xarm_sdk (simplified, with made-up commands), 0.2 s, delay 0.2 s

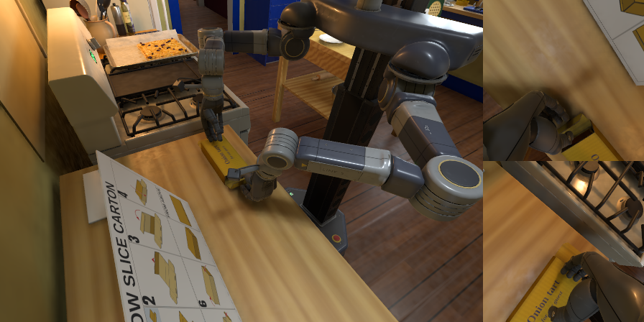R 460 -117 977, 5 60 -80, -4 -80 -60, 60, tips 15 9 124, 21 84 126, 4 85 126, -13 85 122, -27 87 109. L 472 67 945, -5 -85 -53, -4 -53 85, 19, tips 15 -32 124, 21 -65 126, 4 -69 125, -13 -62 121, -27 -64 110. Base. Camera 756 466 1499, -41 -59 -69, -83 55 2
right.set_servo_cartesian([459.9, -117.4, 976.5, -143.2, -0.6, -3.6])
right.set_gripper_position(533)
right.move_thumb(15.0, 9.1, 124.4)
right.move_index(21.2, 83.8, 125.5)
right.move_middle(3.7, 84.8, 125.6)
right.move_ring(-13.0, 85.1, 121.6)
right.move_little(-27.3, 86.8, 109.5)
left.set_servo_cartesian([472.4, 66.7, 944.8, 122.2, -0.5, -3.8])
left.set_gripper_position(172)
left.move_thumb(15.4, -32.3, 124.4)
left.move_index(20.9, -64.9, 125.7)
left.move_middle(3.8, -68.6, 125.5)
left.move_ring(-12.6, -61.8, 121.3)
left.move_little(-27.4, -63.8, 109.7)
base.move(0.0, 0.0, 0.0)

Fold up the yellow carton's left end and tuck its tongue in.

right.set_servo_cartesian([459.6, -116.6, 965.7, -142.2, 0.1, -3.6])
right.set_gripper_position(662)
right.move_index(23.2, 105.2, 122.9)
right.move_middle(2.6, 92.2, 126.6)
right.move_ring(-12.4, 85.2, 121.9)
left.set_servo_cartesian([474.1, 76.6, 938.6, 123.2, -0.2, -3.8])
left.set_gripper_position(121)
left.move_thumb(14.4, -32.8, 124.3)
left.move_index(20.7, -60.6, 125.4)
left.move_middle(3.8, -62.6, 124.5)
left.move_ring(-12.6, -62.1, 121.3)
left.move_little(-27.3, -63.5, 109.7)
base.move(-0.2, 0.0, 0.0)
